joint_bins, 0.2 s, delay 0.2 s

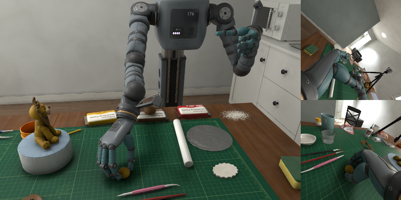R joints 53 10 -8 40 -12 -50 60, 685 -291 23, 33 13 -94, 65 -75 13, 34, tips 15 22 124, 21 70 125, 4 71 126, -12 72 122, -28 72 109. L joints 14 23 2 135 -124 55 -98, 440 66 318, 23 -97 1, -97 -23 2, 96, tips 15 12 123, 21 -106 124, 4 -106 125, -13 -107 122, -28 -104 102. Torso joints 652. Camera 1182 -283 478, -89 11 -44, 12 99 1

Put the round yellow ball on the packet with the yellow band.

128 128 128 128 128 128 128 30 128 124 128 127 126 128 128 127 128 128 122 128 128 123 128 128 128 128 128 128 128 128 255 128 128 128 128 128 128 128 128 128 128 128 128 128 128 128 128
